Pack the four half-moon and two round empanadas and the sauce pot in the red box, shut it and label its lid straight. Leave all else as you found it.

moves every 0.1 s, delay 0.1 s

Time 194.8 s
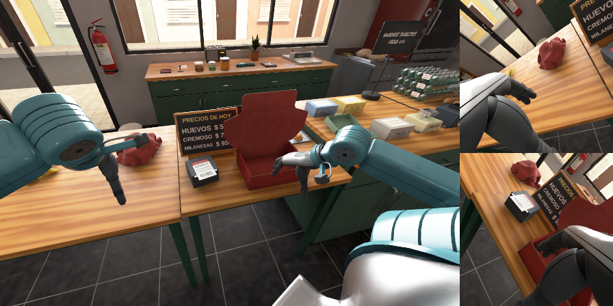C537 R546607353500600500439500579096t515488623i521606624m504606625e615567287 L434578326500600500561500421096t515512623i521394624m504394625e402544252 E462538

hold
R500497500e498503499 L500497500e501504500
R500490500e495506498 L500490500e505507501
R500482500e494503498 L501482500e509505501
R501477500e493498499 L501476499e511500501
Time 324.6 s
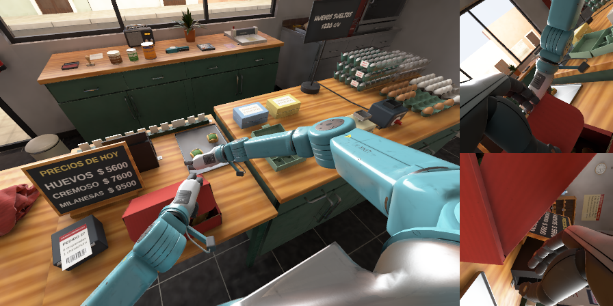C545 R465641375458572555413485454024t515527624i521567625m504566625e554568330 L475621325502591541494541409072t515496624i522410625m504410625e423607232 E474546

R471518492492501485500
R478516489495500488500 Lt499497501
R489514487496500492500 L498503503i499501501
R499511488 L495508505
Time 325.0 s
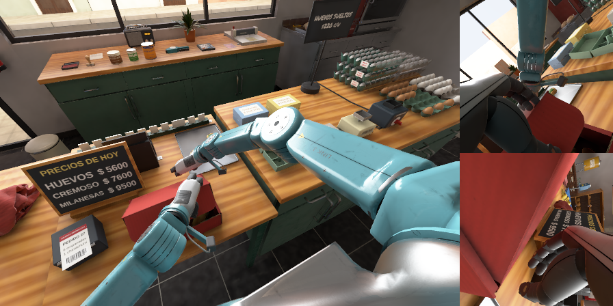C545 R453649372475585546411498455024t515527624i521567625m504566625e529564327 L476621325503591541494541409071t515496624i522410625m504410625e423607232 E474546

R503506492 L493512508499500500500
R502503496 L493514509498500500500t499499500i500499500m500501500e495497504
L493515509497500500500t499495500i500503500m500502500e496497507
L494517509495500501500
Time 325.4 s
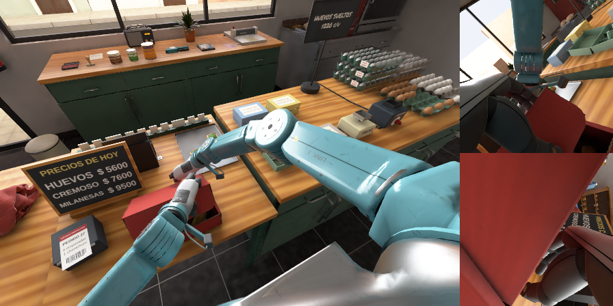C545 R453652368478587545410500455024t515527624i521567625m504566625e528564327 L474625327503592540494540408072t516496625i521409626m504410625e422607233 E474546

L495516508496500501500
L497515506m500501500
L498516503m500501500
L498516501501500500500
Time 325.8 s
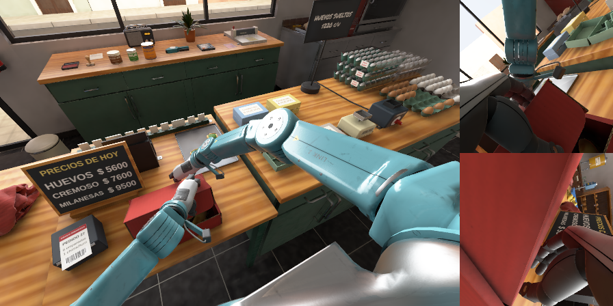C545 R453652368478587545410500455024t515527624i521567625m504566625e528564327 L472630330502594535494535407071t518496625i521409626m504412625e422606235 E474546

L499517499503500500500
L499517498504500500500
L500516497504500500500
L500516496503500500500
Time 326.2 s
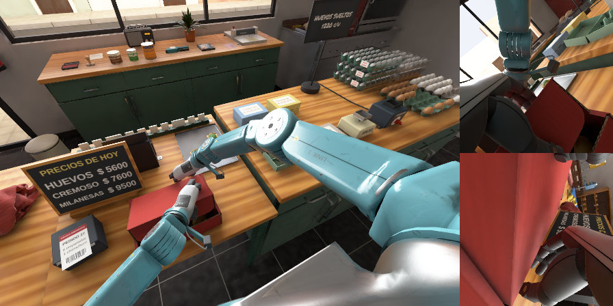C545 R453652368478587545410500455024t515527624i521567625m504566625e528564327 L472636330503592540494540408071t517497625i521409626m504412625e423608231 E474546

L501514495
L501510494496500501500
L501504495491500501500m500502500
L501498496487500501500
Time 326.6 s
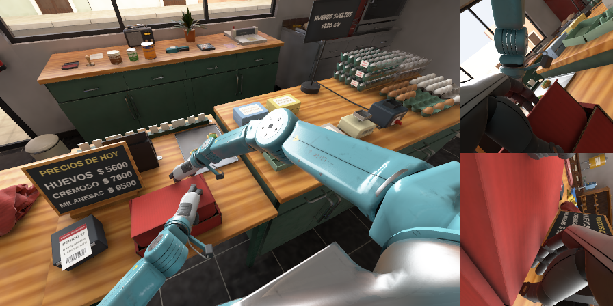C545 R453652368478587545410500455024t515527624i521567625m504566625e528564327 L473640327503591541495542409072t517497625i521408626m504410625e425609228 E474546

L502496496486501501500
L503498496487501501500t499497500i500506500m500505500
L503502496489500501500t500497500m500504500e500494514
L502507496490500501500t500505499i501500499m500498500
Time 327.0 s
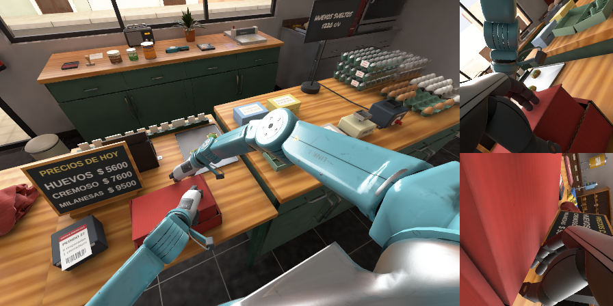C545 R453652368478587545410500455024t515527624i521567625m504566625e528564327 L474639325502597524494524403067t516492625i521410626m504411625e425607234 E474546

L502512496491500500500i501499500
L502514497493500500500
L502513498495500500500
L502512499m501499501
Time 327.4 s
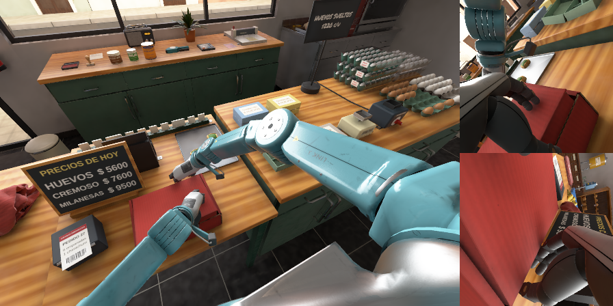C545 R453652368478587545410500455024t515527624i521567625m504566625e528564327 L474644323501599512494512401072t515496624i521409625m504409625e425606237 E474546

L501510500498500500500m501500501
L500509500
R500500500 L500507500
Lm500501500
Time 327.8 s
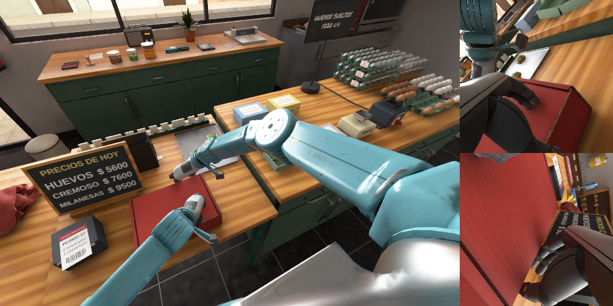C545 R453652368478587545411500455024t515527624i521567625m504566625e528564327 L475648323500600509494509401073t515497624i522410625m504408625e427606237 E474546

hold
hold
R500495501t500497500i500503500m500503500 L497493497500500500500t500495501i499503500m500503501
R499488502t500495500i500505500m500505500e506492505 L493483494502499501500t500490500i499508500m500508500
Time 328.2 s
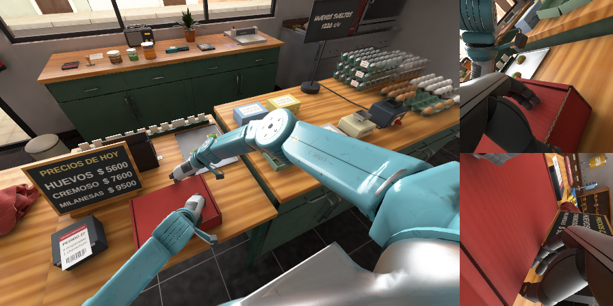C545 R453652368478587545411500455024t515527624i521567625m504566625e528564327 L475648323500599510494510401073t515497624i522410625m504409625e427607237 E474546

R499483502499501501500 L484477488506496502500t500487500i500512500m500512500
R500482501498501501500t500498500 L475481480510494503500t500489500i500512500m500512500
R501484499497502501500 L466489473513492504500t500490500i500512500m500512500e477504459
R503488497495502502500 L461495471515491505500t500491500i500512500m500512500e477502452
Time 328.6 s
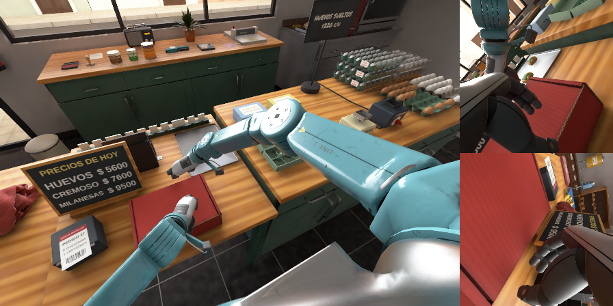C545 R453646369477587544410499456033t515522624i521571625m504571625e530559329 L468640318497598518499518402049t516484624i521422625m504420625e421608230 E474546

R505492495495502502500 L458500470516490505500t499491500i500505500m500505500e479499448
R506495495495502502500 L456502471516489505500t499498500i500505500m500505500e482496447
R505495494496502501500 L455504472516489505500t500497500m500504500e485493449
R503494492496502500500 L454505474516489504500t500497499i500504499m500502499e488490453
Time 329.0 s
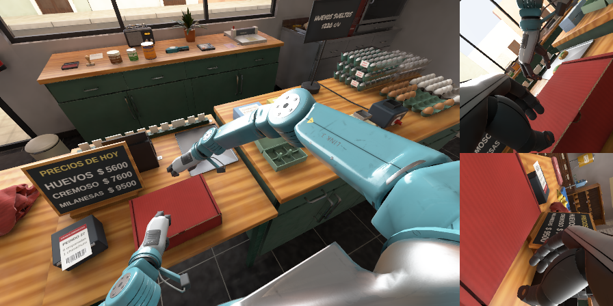C545 R455642367476589539409493460034t515522624i521571625m504571625e535555331 L450639306486591539511540409029t515475625i521432626m504430625e412607208 E474546

R504493492495502499500 L454507476515490504500t501488497i500508498m500504499e491489459
R506493491493502498500 L454509479515490505500t500499500i500501500m500501500e494490468
R509494491492503496500 L456511483515489507500t500495499i500503500m500503500e498493478
R511493490491503494500 L458512486515489507500t500504502i500496501m500499501
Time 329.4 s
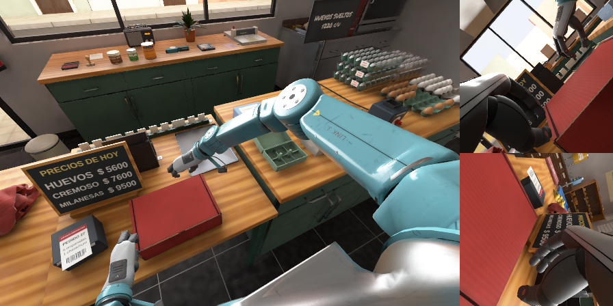C545 R457639363478592532408491463034t515522624i521571625m504571625e537551333 L430642296474579555521560423017t516468623i521438624m504435625e407603191 E474546

R511493489491503494500 L459514489515490507500t500503501
R512493489491503494500 L461515489515491508500
R512494490491503494500e500486501 L464514488516491507500
R511494491492502494500e501489501 L468513487517492506500t500501500i500499500
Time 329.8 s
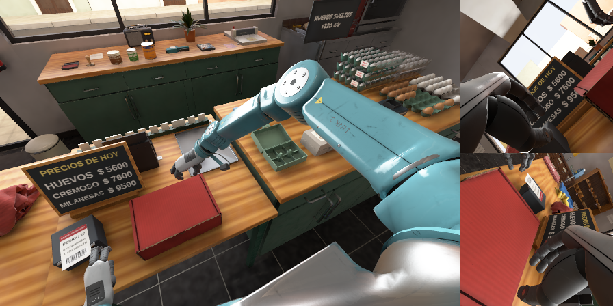C545 R462636358488597521405495468034t515522624i521571625m504571625e536542333 L411647291457562566523578442023t515472624i521435625m504434626e408602187 E474546

R510496493493502495500e501491500 L471512486517494505500
R507497494494501496500e500492499 L474510487516496504500
R505497496496501497500e501496500 L478507492512497503500
R504499496 L483505498508497502500
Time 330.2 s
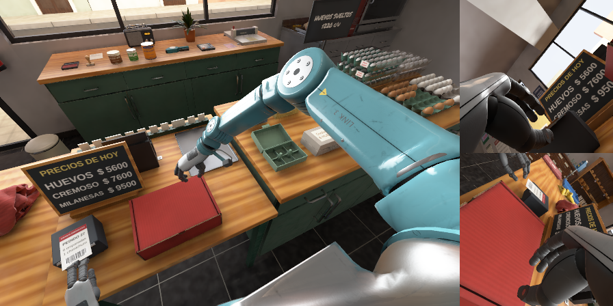C545 R466634354495599511404498472034t515522624i521571625m504571625e536538333 L398651286447541575521591465024t515472624i521434625m504434626e411605191 E474546

R502499499499500499500 L491502501
L497501500
hold
hold
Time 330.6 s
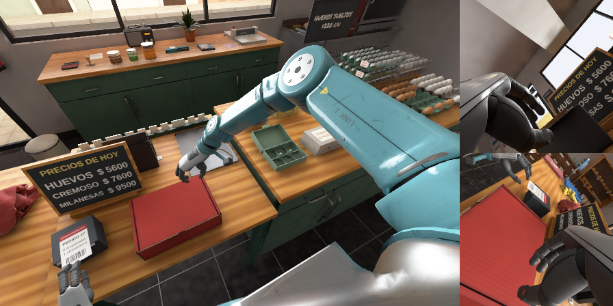C545 R468634353497600508404500472034t515522624i521571625m504571625e536538333 L393652285445534576520594472024t515473624i521434625m504434626e412606195 E474546

L496500506
R500500500 L492500512
L491500513
L492500511
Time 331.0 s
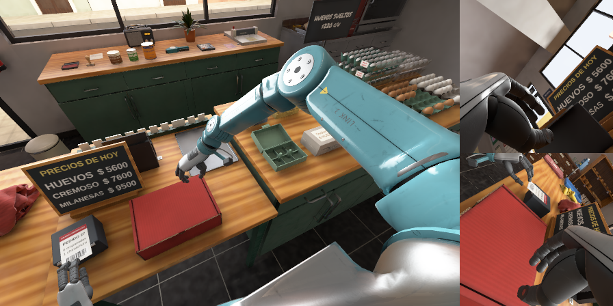C545 R467634353497600508404500472034t515522624i521571625m504571625e536538333 L391652288445534576520594472024t515473624i521434625m504434626e412607197 E474546

L493500509
L494500508
hold
L499500502
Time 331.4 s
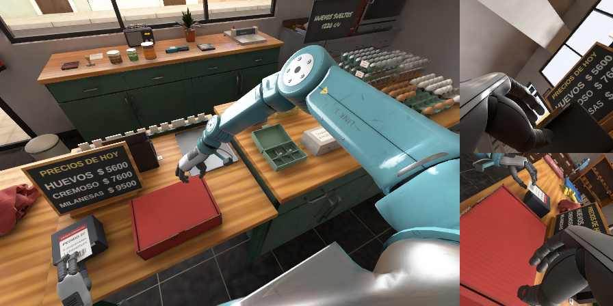C545 R467634353497600508404500472034t515522624i521571625m504571625e536538333 L388652292445534576520594472024t515473624i521434625m504434626e412607200 E474546

hold
hold
Lt500497500i500503500m500504500
Lt500495500i500505500m500506500
Lt500495500i500505500m500506500
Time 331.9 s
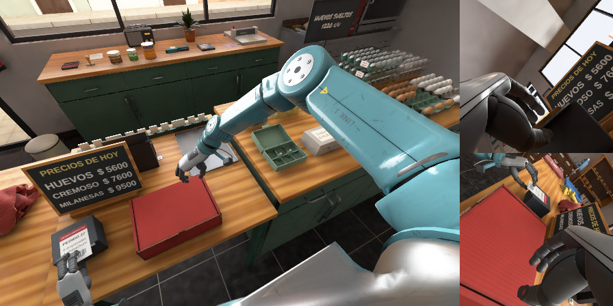C545 R467634353497600508404500472034t515522624i521571625m504571625e536538333 L388652292445534576520594472021t515471624i521435625m504436626e412607201 E474546

Lt500495500i500505500m500506500
Lt500496500i500505500m500506500
Lt500496500i500505500m500506500
Lt500496500i500505500m500506499
